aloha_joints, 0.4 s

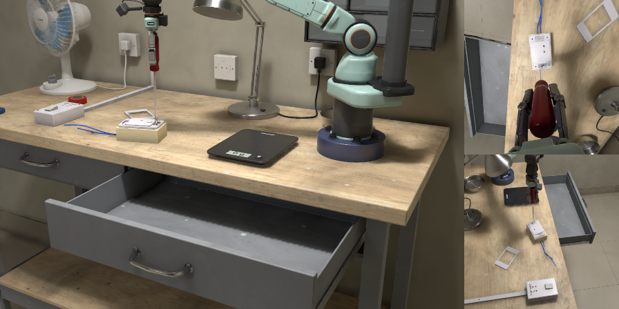R joints 24 59 7 34 59 82 119, 457 -238 379, 1 -1 -100, -32 -95 1, 27. Camera 658 1141 617, -27 -90 -35, -96 29 0
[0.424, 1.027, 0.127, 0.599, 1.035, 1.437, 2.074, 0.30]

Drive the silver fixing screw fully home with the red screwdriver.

[0.469, 0.928, 0.151, 0.777, 0.700, 1.379, 1.555, 0.00]
